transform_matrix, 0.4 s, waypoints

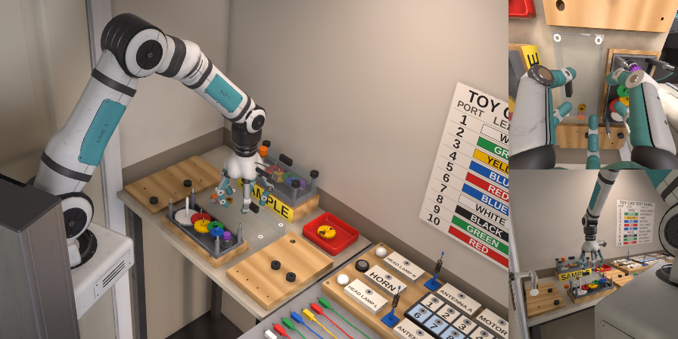R 538 -177 915, 0 0 -100, -33 94 0, 79, tips 0 -55 147, 42 -14 147, 26 36 147, -26 35 147, -45 -14 147. Base. Camera -640 -737 1928, 75 34 -58, 45 -89 7
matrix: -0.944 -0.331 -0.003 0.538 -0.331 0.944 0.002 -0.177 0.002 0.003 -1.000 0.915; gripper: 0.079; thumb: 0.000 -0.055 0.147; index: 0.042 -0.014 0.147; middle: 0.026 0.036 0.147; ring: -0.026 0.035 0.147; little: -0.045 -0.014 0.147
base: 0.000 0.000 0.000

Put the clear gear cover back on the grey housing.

matrix: -0.994 -0.114 0.000 0.554 -0.114 0.994 0.004 -0.179 0.000 0.004 -1.000 0.909; gripper: 0.060; thumb: 0.000 -0.042 0.146; index: 0.036 -0.011 0.147; middle: 0.022 0.030 0.147; ring: -0.022 0.030 0.147; little: -0.034 -0.011 0.147
